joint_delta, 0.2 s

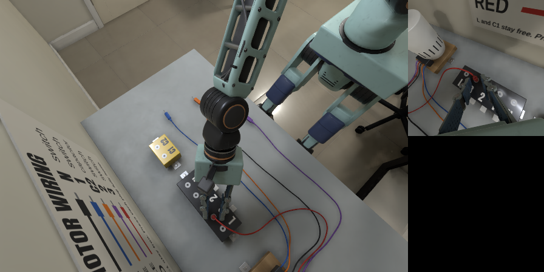R joints 30 52 36 97 1 16 -57, 661 72 68, 40 40 -82, 70 -71 0, 28. Torso joints 355. Camera 691 84 620, -24 -31 -92, -76 65 -2

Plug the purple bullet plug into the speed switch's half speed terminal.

R502498501503500500500502
